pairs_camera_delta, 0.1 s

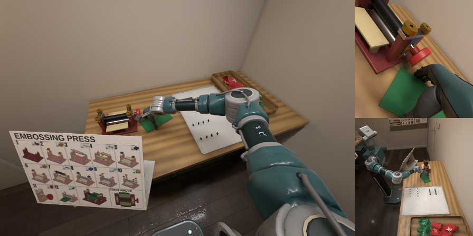R -155 23 763, -1 67 75, -62 -59 52, 96, tips 15 -10 124, 21 104 124, 4 106 125, -12 104 122, -28 100 105. Base. Head -17 47. Camera 1393, 0 -67 -74

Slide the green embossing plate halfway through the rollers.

position x=+0 y=+1 z=+0 rotation rx=-0.1 ry=+0.1 rz=-0.1 grip=-3 thumb thumb_x=+0 thumb_y=+2 thumb_z=+1 index index_x=+0 index_y=-2 index_z=+1 middle middle_x=+0 middle_y=-5 middle_z=+1 ring ring_x=+0 ring_y=-1 ring_z=+0 little little_x=-1 little_y=+2 little_z=-1 | base forward=+0 left=+0 turn_left=+0.0
